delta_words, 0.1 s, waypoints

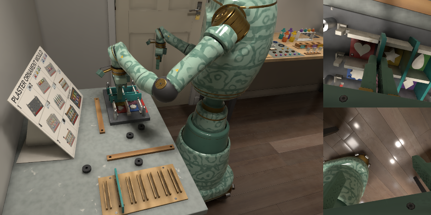R 39 688 1489, 0 100 0, 13 0 99, 110. L -143 599 918, 0 100 0, -31 0 95, 5. Base. Camera 679, 5 58 82, 100 -8 0

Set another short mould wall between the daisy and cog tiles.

R right 0 L down 9 tipaway 0 close 5 B500500500
